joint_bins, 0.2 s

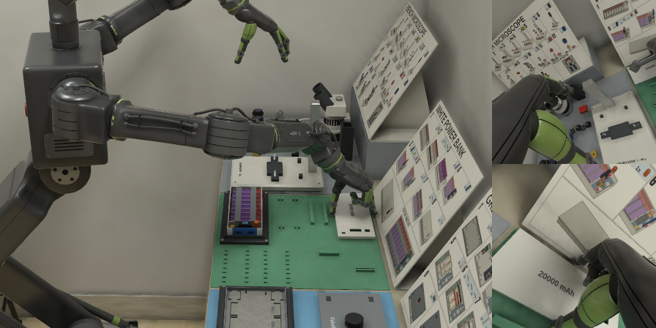R joints 86 23 -107 63 58 -52 69, 676 -172 803, 1 -1 -100, 98 -19 2, 60, tips 15 -5 124, 15 96 126, 6 43 74, -9 40 66, -21 39 60. L joints 113 28 -80 101 78 -95 71, 490 68 1117, 0 0 -100, -100 0 0, 96, tips 15 12 123, 21 -106 124, 4 -106 125, -13 -107 122, -28 -104 102. Torso joints 354. Base. Camera 112 -1842 1743, 16 89 -43, 98 -17 1

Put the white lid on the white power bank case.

128 129 128 131 127 127 130 158 128 128 128 128 128 128 128 128 128 128 128 128 128 128 128 128 128 128 128 128 128 128 255 128 128 128 128 128 128 128 128 128 128 128 128 128 128 128 128 128 128 128
